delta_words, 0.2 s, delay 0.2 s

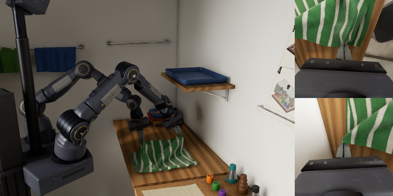R 180 626 1449, 47 87 11, -85 48 -20, 2. L -36 636 1402, 17 98 5, -96 18 -22, 2. Base. Camera 729, 0 27 96, 100 1 0

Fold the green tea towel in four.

R right 6 up 40 near 28 tipaway 2 ccw 1 tipright 5 close 2 L right 6 up 45 near 25 tipaway 2 tipright 5 close 1 B500500500
